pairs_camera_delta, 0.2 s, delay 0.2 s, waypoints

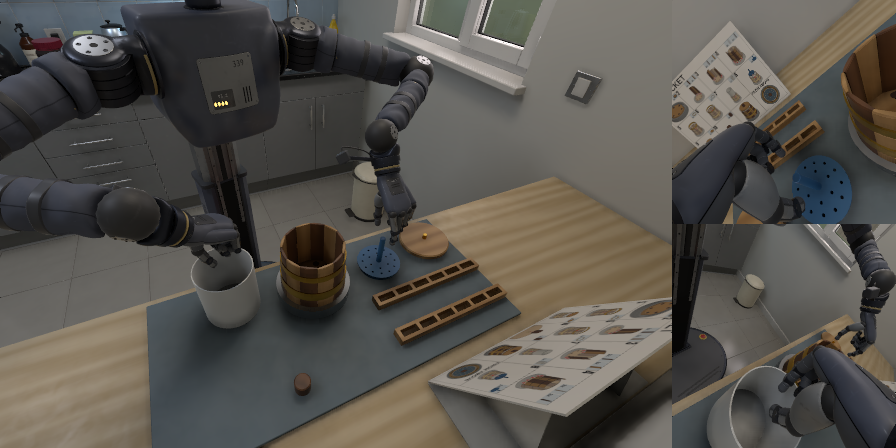R -233 65 628, -2 72 69, 61 -54 58, 8, tips 15 31 125, 15 64 126, 7 43 74, -10 40 66, -21 39 59. L 119 16 760, -5 74 67, -39 -63 67, 37, tips 15 -11 125, 15 -83 126, 6 -43 75, -10 -40 66, -21 -39 59. Base. Camera 1530, 5 -74 -67

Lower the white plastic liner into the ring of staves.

R: position x=+0 y=+3 z=+1 rotation rx=+0.1 ry=-0.2 rz=-0.2 grip=+1 thumb thumb_x=+0 thumb_y=+0 thumb_z=+0 index index_x=+0 index_y=+0 index_z=+0 middle middle_x=+0 middle_y=+0 middle_z=+0 ring ring_x=+0 ring_y=-1 ring_z=+0 little little_x=+0 little_y=+0 little_z=+0 | L: position x=+1 y=+0 z=+1 grip=-1 thumb thumb_x=+0 thumb_y=+0 thumb_z=+0 index index_x=+0 index_y=+0 index_z=+0 middle middle_x=+0 middle_y=+0 middle_z=+0 ring ring_x=+0 ring_y=+0 ring_z=-1 little little_x=+0 little_y=+0 little_z=-1 | base forward=+0 left=+0 turn_left=-0.1
